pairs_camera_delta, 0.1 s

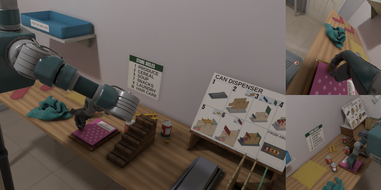R -330 170 1331, -10 88 47, -64 -42 64, 7, tips 14 38 122, 24 60 125, 6 60 125, -10 41 58, -22 41 52. Base. Camera 861, 10 -88 -47

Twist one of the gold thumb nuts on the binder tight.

position x=-1 y=+4 z=+0 rotation rx=-1.9 ry=+17.1 rz=+9.6 grip=-7 thumb thumb_x=+4 thumb_y=+21 thumb_z=-10 index index_x=-3 index_y=-12 index_z=-4 middle middle_x=-1 middle_y=-13 middle_z=-7 ring ring_x=-1 ring_y=+0 ring_z=+0 little little_x=+0 little_y=+0 little_z=+0 | base forward=+0 left=+0 turn_left=+0.0
